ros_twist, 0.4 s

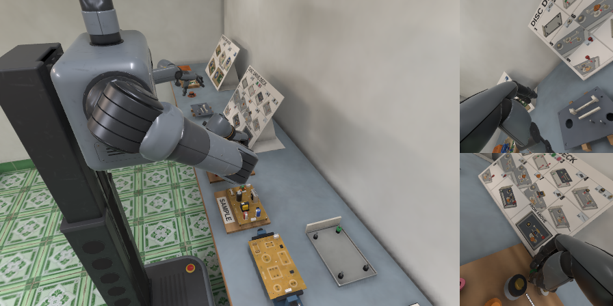R 425 249 37, 5 3 -100, 90 44 6, 5, tips 17 36 124, 24 58 124, 6 58 125, -13 40 62. L 314 752 133, 15 36 -92, -92 -30 -27, 96, tips 17 13 122, 29 -106 123, 6 -107 125, -18 -107 121. Base. Camera 151 -638 714, 21 78 -60, 97 -26 0

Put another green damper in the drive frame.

right_twist: {linear: {x: 0.000, y: 0.001, z: 0.041}, angular: {x: 0.00, y: 0.00, z: 0.00}}
right_gripper: {position: 0.000}
right_thumb: {thumb_x: 0.000, thumb_y: 0.000, thumb_z: 0.000}
right_index: {index_x: 0.000, index_y: 0.000, index_z: 0.000}
right_middle: {middle_x: 0.000, middle_y: 0.000, middle_z: 0.000}
right_ring: {ring_x: 0.000, ring_y: 0.000, ring_z: -0.006}
left_twist: {linear: {x: 0.000, y: 0.000, z: 0.000}, angular: {x: 0.00, y: 0.00, z: 0.00}}
left_gripper: {position: 0.096}
left_thumb: {thumb_x: 0.000, thumb_y: 0.000, thumb_z: 0.000}
left_index: {index_x: 0.000, index_y: 0.000, index_z: 0.000}
left_middle: {middle_x: 0.000, middle_y: 0.000, middle_z: 0.000}
left_ring: {ring_x: 0.000, ring_y: 0.000, ring_z: 0.000}
cmd_vel: {linear: {x: 0.000, y: 0.000}, angular: {z: 0.000}}
